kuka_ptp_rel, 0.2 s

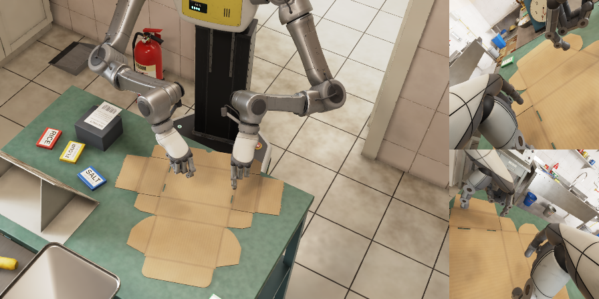R joints 56 16 -46 88 49 -72 9, 686 80 939, -1 0 -100, 57 82 0, 38, tips 13 14 128, 16 88 129, 6 47 80, -11 44 71. L joints 28 41 -35 117 21 -89 56, 628 247 909, 0 0 -100, -99 -10 0, 56, tips 11 -2 134, 16 -100 135, 6 -47 80, -11 -44 71. Torso joints 753. Base. Camera 1778 466 2362, -64 -15 -75, -28 96 5

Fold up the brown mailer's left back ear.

R: GRIP(37.8)
L: PTP_REL {A1 -0.62, A2 -0.32, A3 -0.46, A4 -0.88, A5 -0.83, A6 1.21, A7 -0.07}
L: GRIP(56.3)
